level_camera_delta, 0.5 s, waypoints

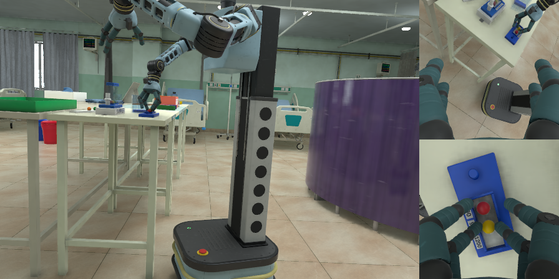R -304 71 1563, -8 96 -28, -96 0 26, 38, tips 19 -27 131, 19 27 131, -19 15 131, -19 -17 131. L -314 -170 1101, -22 64 73, 78 -33 53, 112, tips 19 66 131, 19 -66 131, -19 -66 131, -19 66 131. Base. Camera 896, 1 14 99, 100 -6 0

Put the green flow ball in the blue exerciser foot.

R500500500500500500510t500496500i500505500m500517500r500485500 L500500500500500500500 B500500500
